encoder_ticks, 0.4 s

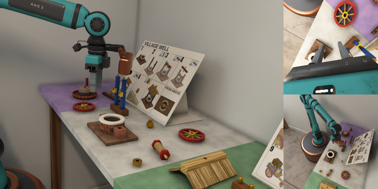R joints 34 -16 119 1 77 15, 415 -235 122, 0 1 -100, 75 66 1, 46. Camera -80 -1075 396, 62 73 -29, 77 -63 8
2434,1866,3400,2057,2928,2217,46

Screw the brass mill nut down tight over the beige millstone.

2614,1927,3343,2047,2923,2060,46
